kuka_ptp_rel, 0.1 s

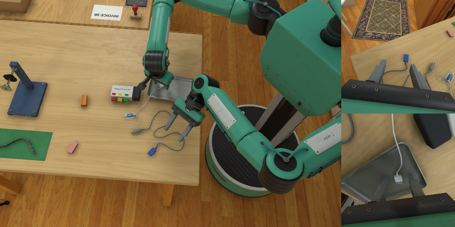R joints 76 67 -82 116 -92 98 25, 462 -363 886, -20 -8 -98, 40 -91 -1, 46. L joints 95 -3 -101 99 -132 99 114, 578 -118 966, 74 16 -65, 21 -98 0, 56. Torso joints 592. Camera 863 205 1930, -30 -36 -88, -81 58 3

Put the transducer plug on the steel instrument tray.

R: PTP_REL {A1 1.12, A2 0.10, A3 0.94, A4 0.33, A5 1.33, A6 1.58, A7 0.29}
